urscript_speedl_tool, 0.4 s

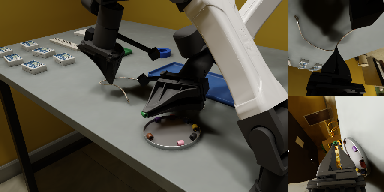R -7 311 551, -50 29 -81, 21 95 21, 11. L -104 315 736, -32 94 14, -36 2 -93, 0. Camera 358, -2 45 89, 100 5 0

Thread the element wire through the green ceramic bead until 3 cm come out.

speedl(in_tool([0.023, 0.010, -0.016, 0.05, 0.02, -0.01]), a=5) # right
rq_move(223) # right
speedl(in_tool([0.028, 0.093, -0.039, 0.28, 0.34, 0.22]), a=5) # left
rq_move(255) # left
